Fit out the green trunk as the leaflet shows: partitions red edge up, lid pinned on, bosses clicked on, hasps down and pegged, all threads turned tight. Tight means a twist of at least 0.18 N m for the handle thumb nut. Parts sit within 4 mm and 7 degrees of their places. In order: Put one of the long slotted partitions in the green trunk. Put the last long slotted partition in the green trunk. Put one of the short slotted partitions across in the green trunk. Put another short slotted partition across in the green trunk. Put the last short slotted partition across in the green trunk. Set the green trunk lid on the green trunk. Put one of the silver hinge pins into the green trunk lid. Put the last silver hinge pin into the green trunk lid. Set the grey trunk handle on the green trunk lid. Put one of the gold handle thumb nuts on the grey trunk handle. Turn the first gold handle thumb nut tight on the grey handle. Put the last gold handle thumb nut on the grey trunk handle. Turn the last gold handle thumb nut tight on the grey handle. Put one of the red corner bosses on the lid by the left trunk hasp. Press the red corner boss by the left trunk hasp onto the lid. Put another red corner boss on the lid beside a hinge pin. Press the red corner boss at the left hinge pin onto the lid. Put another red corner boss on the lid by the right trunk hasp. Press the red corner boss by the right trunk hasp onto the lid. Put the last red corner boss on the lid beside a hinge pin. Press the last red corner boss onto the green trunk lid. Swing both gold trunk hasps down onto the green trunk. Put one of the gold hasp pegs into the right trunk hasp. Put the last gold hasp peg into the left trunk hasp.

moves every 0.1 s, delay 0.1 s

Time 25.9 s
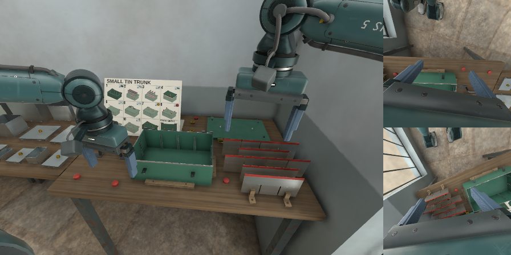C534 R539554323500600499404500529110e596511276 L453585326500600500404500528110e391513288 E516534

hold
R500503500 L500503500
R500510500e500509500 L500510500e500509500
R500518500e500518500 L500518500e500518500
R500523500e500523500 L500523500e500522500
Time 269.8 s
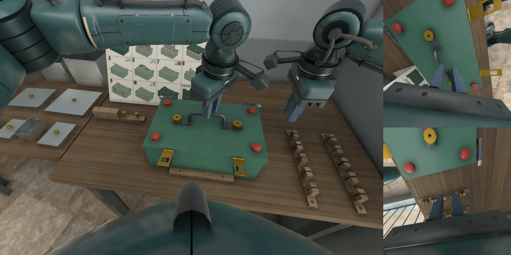C548 R566579327507600504504495600019e622539282 L513578329496599512426505433019e444521310 E500548

R464504469500454497500 L455502462505544505500e449498489
R464503470500454497500 L457503463505542505500e452499486
R463503470500453497500 L463507468505537505500
R463504470499454497500 L471513475503529504500
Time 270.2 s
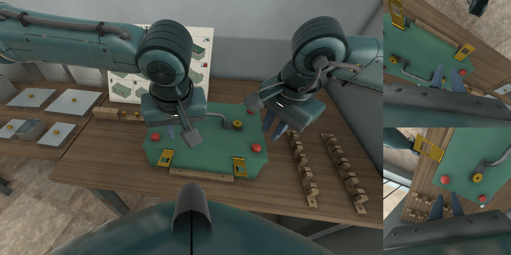C548 R550580314507599510437496578019e618539286 L494579312500598522400502491019e421519305 E500548

R465504470499455497500 L484522483501517503500
R468505472500459497500 L494529491
R477512479500471498500 L499530494
R486520486500483500500e490508506 L500527495500500500500
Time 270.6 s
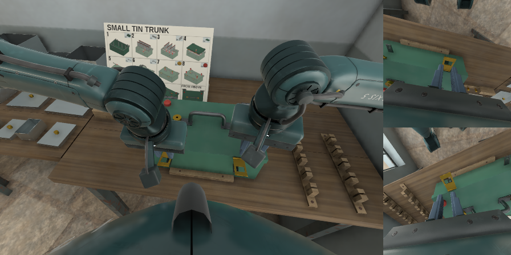C548 R536583301504599513403501524019e609540295 L488589305502597524401499513019e413524303 E500548

R493525490500493500500 L500526500
R498527493500498500500 L501525506
R500527499 L501520511e503507502
R502527505 L502514513e501504501
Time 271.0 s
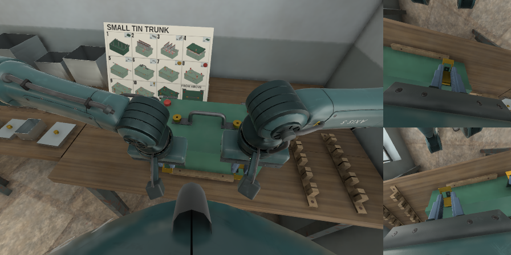C548 R533593297503599513401501513019e606545297 L488600306502597524401499513019e414531304 E500548

R502521510 L502507511
R502515513 L501503508
R501508512
R501504508 L500501503
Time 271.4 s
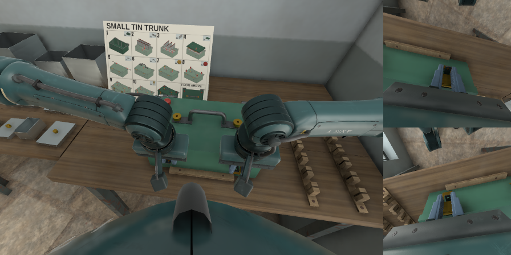C548 R534601302503599513401501514019e607549295 L488602310502597524401499513019e414531305 E500548

R501502505
hold
L500499502
hold
R500498500 L500498502
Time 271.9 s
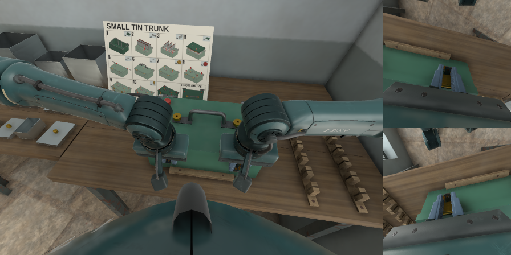C548 R534601303503599513401501514019e607550295 L488602310502597523401499513019e414531305 E500548

R500490498 L500490499
R500480496 L499478496
R506468500499500500500 L499463496
R514461508498500500500 L497453501500500500509
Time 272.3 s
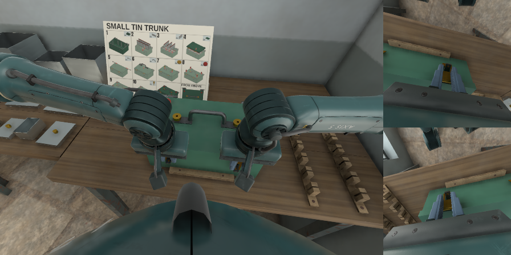C548 R534597302503599513401501514019e607547295 L488597309502597524401499513019e414529304 E500548

R527463519497500500500 L488461517
R537470526495500501500 L477477533
R541473529495500501500 L471495544e475501485
R541473529495500500500 L468507548501500500500e479508487
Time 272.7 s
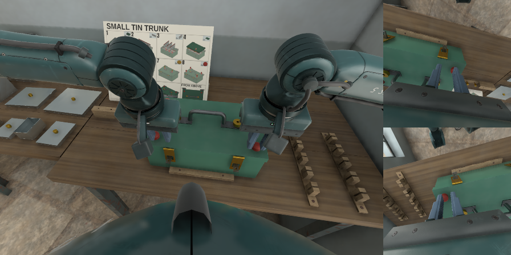C548 R545581309502600508401500514019e616540289 L483581316503597524401500513028e407522299 E500548

R539475528495500500500 L468512548e482510489
R536477526496500500500 L467514548
R529482519497500500500 L467513549
R519488512498500500500e502490496 L468513548
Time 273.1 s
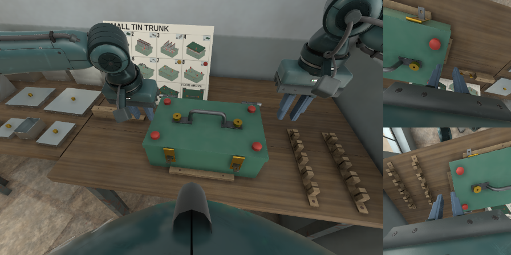C548 R562570322500600501401500514019e622535282 L469586338503597524401500513028e399526294 E500548

R509494507 L467513549501500500500e500508501
L470515545
L478523534
L487533520
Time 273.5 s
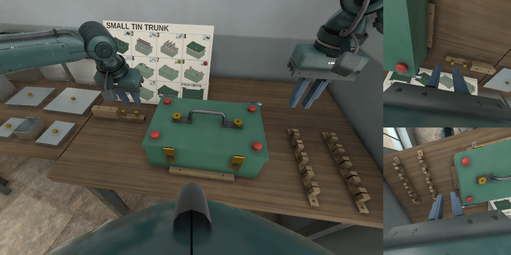C548 R567566325500600499401500514019e623532281 L456590356503597524401500513028e398530295 E500548

L495531509
L499524502
L501513500
hold
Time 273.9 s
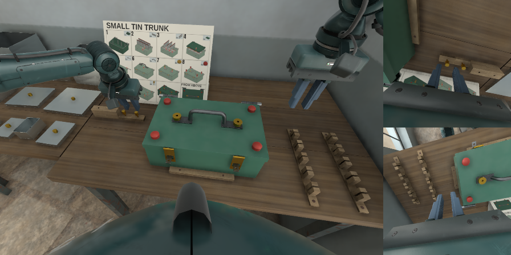C548 R567566325500600499401500514019e623532281 L451604364503597525401500513028e400536296 E500548

hold
hold
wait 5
R499500500
hold
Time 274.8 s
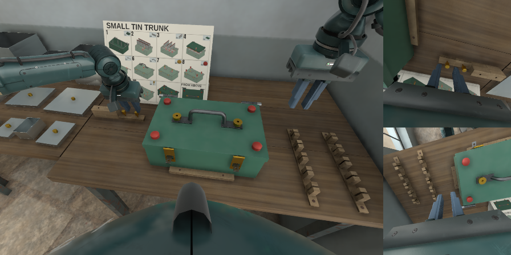C548 R567566325500600499401500514019e623532281 L451605364503597525401500513028e400537296 E500548

hold
hold
L500508502
L500516504
R500500501 L500519505
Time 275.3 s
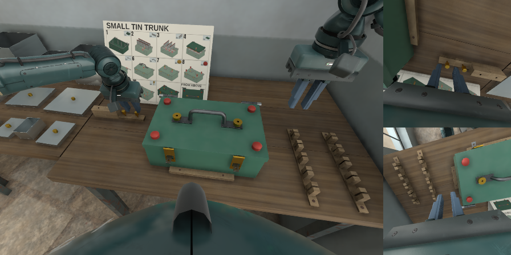C548 R567566325500600499401500514019e623532281 L451606364503597525401500513028e400537296 E500548

L501516505e505504503
L501510502
hold
hold
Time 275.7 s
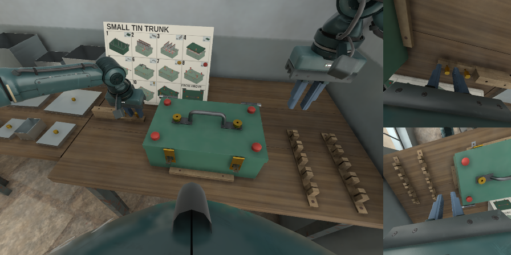C548 R567567325500600499401500514019e623533281 L451614366503597525401500513028e402541298 E500548

L500499500500500500472
hold
L500500500
hold
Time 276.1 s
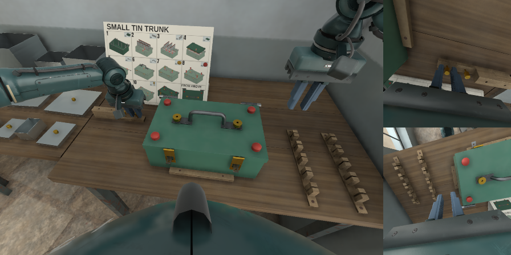C548 R567567325500600499401500514019e623533281 L451613366503597525401500513014e402541298 E500548

hold
hold
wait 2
L500491500
L500480500
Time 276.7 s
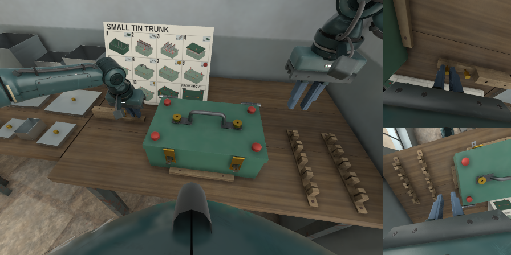C548 R567567325500600499401500514019e623533281 L451613366503597525401500513011e402541298 E500548

L500466500
L501455499
L506448496e498475497
L513448490
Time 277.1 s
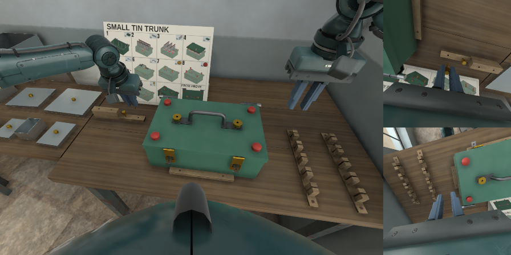C548 R567567325500600499401500514019e623533281 L452597366503597525401500513011e400535297 E500548

L527461478
L540477468
L547489463
L549492462500500500500e518489510
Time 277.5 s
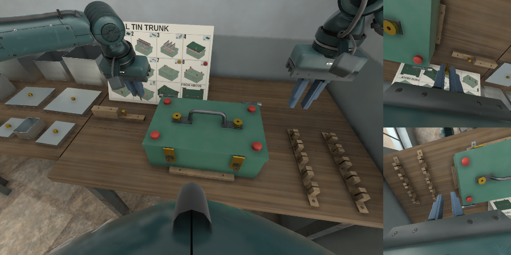C548 R567566325500600499401500514019e623532281 L462582357503597525401499513011e402526297 E500548

L549494462e523488512
L548494462e527489513
L548493462
L549493462
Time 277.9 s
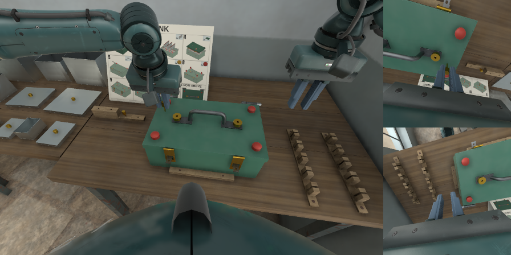C548 R567567325500600499401500514019e623533281 L487578338502597526401499513011e412521302 E500548

L548493462
L548493462
L548492462e547487507
L549493461500500500500
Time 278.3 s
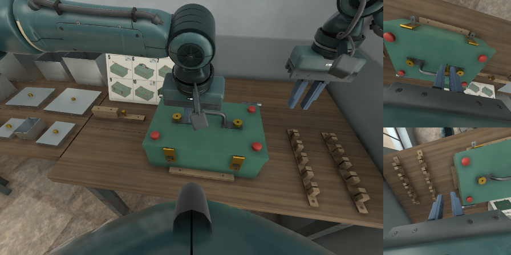C548 R567567325500600499401500514019e623533281 L508575321502597526401499513011e429518307 E500548

L548494463
L545498464
L535512472
L523527482
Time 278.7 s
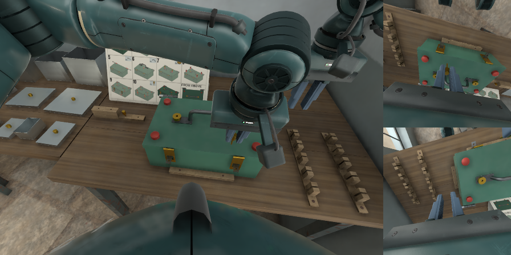C548 R567567325500600499401500514019e623533281 L526573307502597526401498513011e452513308 E500548

L512536492
L504538498e507516503
L500531501
L500521503
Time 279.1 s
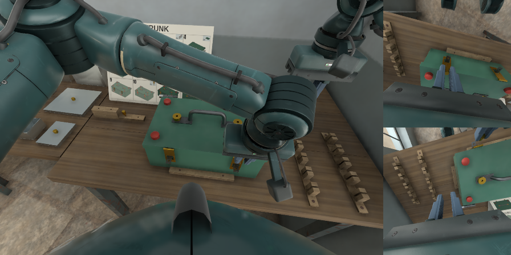C548 R567567325500600499401500514019e623532281 L533589302502597526401499513011e461520308 E500548

L500511503
hold
hold
hold
hold
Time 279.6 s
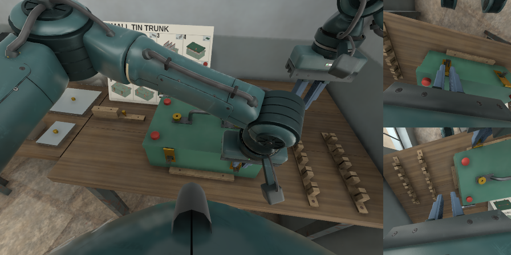C548 R567567325500600499401500514019e623533281 L533593303502597526401499513011e461523309 E500548

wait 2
L499503500499500501500
L499506499498500503500
L500508499
L500507500
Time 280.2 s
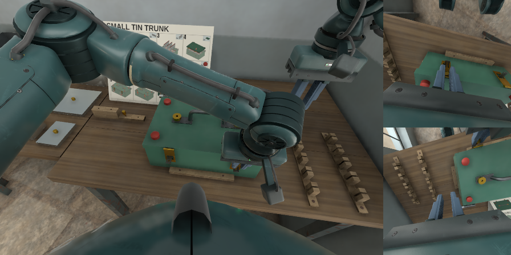C548 R567567325500600499401500514019e623533281 L532595303500597524401496513011e462523309 E500548

hold
hold
hold
L500506500
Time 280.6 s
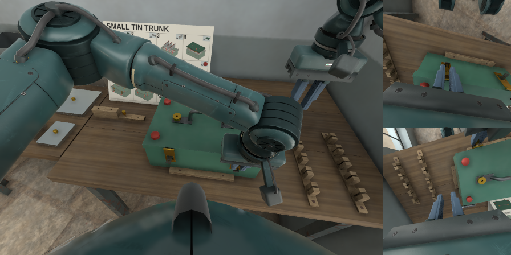C548 R567567325500600499401500514019e623533281 L532596303500597524401496513011e463524309 E500548

L500512501
L500512500
L500508500
L500504500
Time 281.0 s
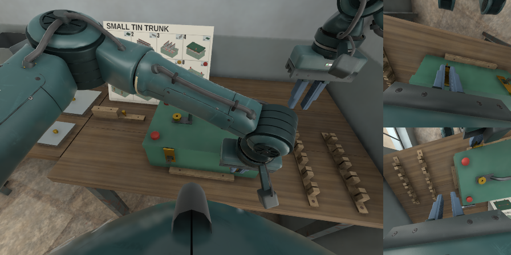C548 R567567325500600499401500514019e623533281 L532600303500597524401496513011e463526309 E500548

L500503500
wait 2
L500502500
L500501500499500500513
L500500499
hold
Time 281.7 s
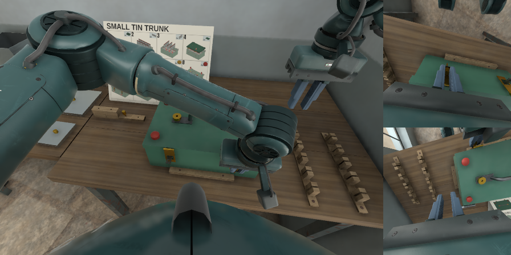C548 R567567325500600499401500514019e623533281 L532600303500597524401497513015e463527309 E500548

hold
hold
hold
L500490498
L500477496500500500504
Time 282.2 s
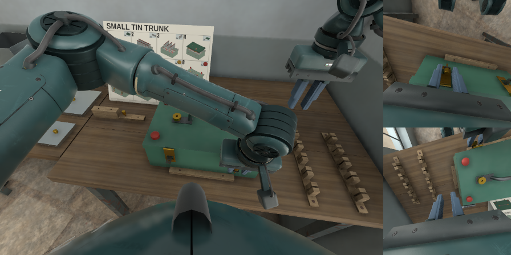C548 R567567325500600499401500514019e623533281 L532600303500597524401497513024e463527309 E500548

L497463499500499500500e494478497
L491456504500497500500
L475467517500492500500
L460485530500487500500
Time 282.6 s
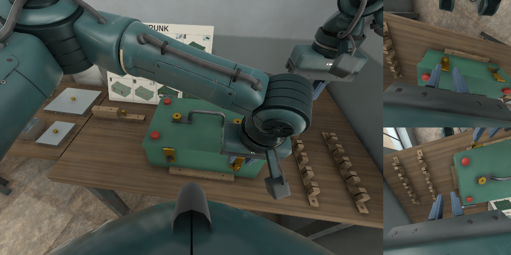C548 R567567325500600499401500514019e623532281 L531585303500597524401497511028e459518309 E500548

L452495536501484500500
L450499536501483500500e455497498
L450499537501483500500
L450499536500484500500
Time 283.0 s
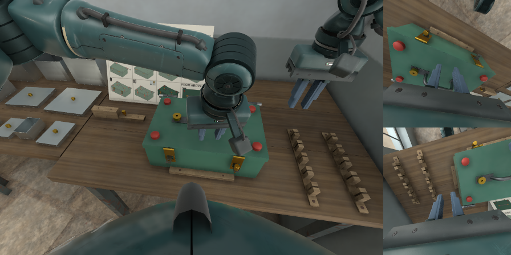C548 R567567325500600499401500514019e623532281 L511581317495597524401497488028e440516309 E500548

L450499536500484501500
L451499536501484501500
L451499537501483500500e469502490
L450499536501483500500e471501489
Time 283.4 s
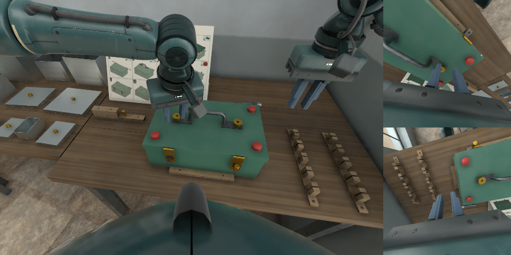C548 R567567325500600499401500514019e623532281 L492581331490597522405497467028e423518306 E500548

L450499536501484500500e474502489
L450499536501484500500e479505491
L451499535501483500500e483504492
L452500535501483500500e488504494
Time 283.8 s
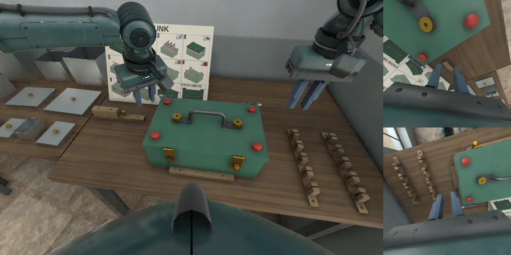C548 R567567325500600499401500514019e623533281 L467581349484597520419498442028e411519301 E500548

L452502535501484500500e492506497
R500500500 L456508532500486500500e496507499
L468521523500490500500
L483533513501494500500
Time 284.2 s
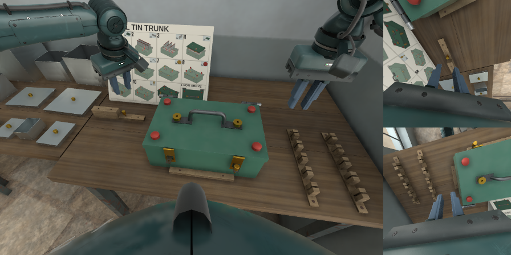C548 R567567325500600499401500514019e623532281 L446582363480597516435499424028e407522299 E500548

L494540506
L498541502
L501535500
L501525500
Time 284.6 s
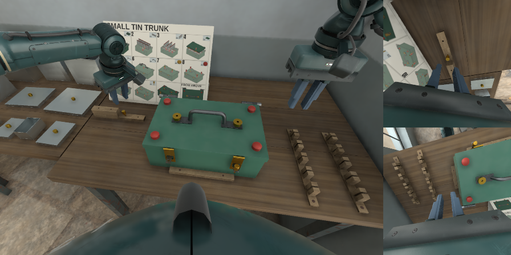C548 R567567325500600499401500514019e623532281 L441598367479597515439499421028e407530301 E500548

L501513500
L500504500
hold
hold
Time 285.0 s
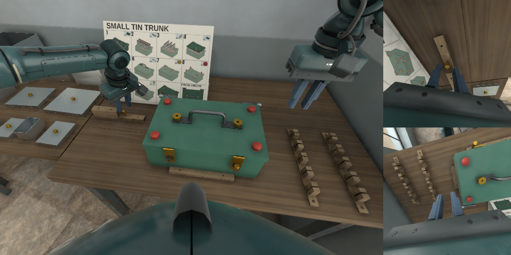C548 R567567325500600499401500514019e623532281 L441605367479597515439499421028e408533301 E500548

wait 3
L499508501
L497515502e503503502
L496518502e503504502
L497516502e502508502
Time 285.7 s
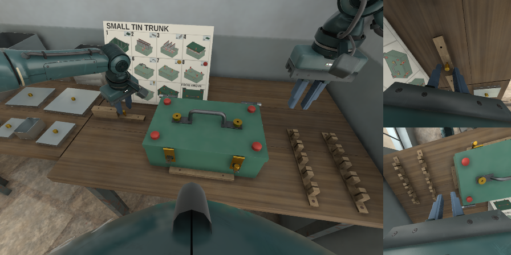C548 R567567325500600499401500514019e623532281 L441608367479597515439499421028e408535302 E500548

L498510501
hold
hold
L500500500500500500472
